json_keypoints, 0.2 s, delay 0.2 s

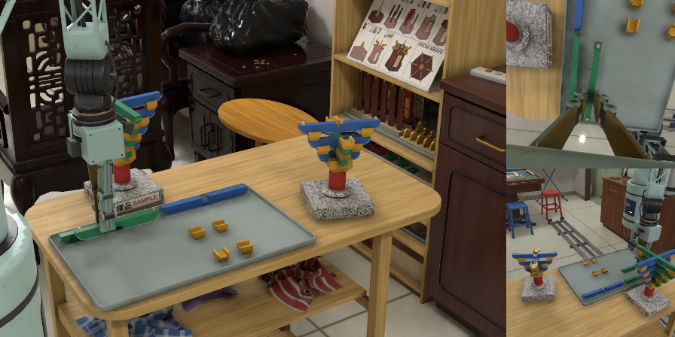R 420 483 70, 0 0 -100, -1 -100 0, 15. Base. Camera -79 -1015 923, 46 78 -43, 86 -51 -1
{"arm": {"points": [419.3, 482.9, 189.6, 419.8, 500.7, 69.6, 419.6, 465.8, 69.5]}, "base": [0.0, 0.0, 0.000]}

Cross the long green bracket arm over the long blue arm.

{"arm": {"points": [483.1, 467.4, 258.0, 483.1, 477.6, 138.0, 483.0, 457.1, 138.0]}}
